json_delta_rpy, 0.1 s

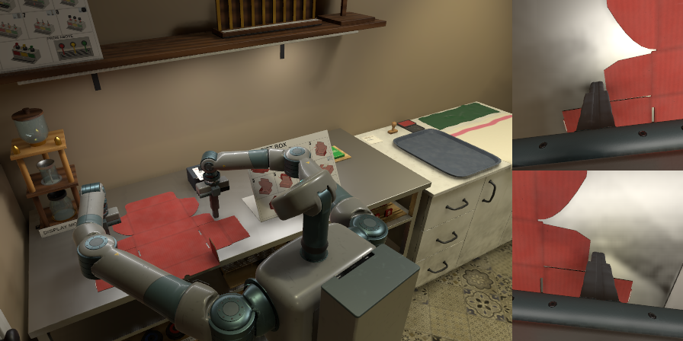R 722 -94 872, 0 0 -100, -17 -98 0, 0. L 796 335 872, 0 0 -100, -17 -99 0, 0. Base. Camera -422 518 1871, 69 -50 -52, -60 -80 -3

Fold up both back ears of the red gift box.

{"right": {"position": {"x": 0.6, "y": 3.8, "z": -0.6}}, "left": {"position": {"x": -0.4, "y": -1.1, "z": 0.5}}}
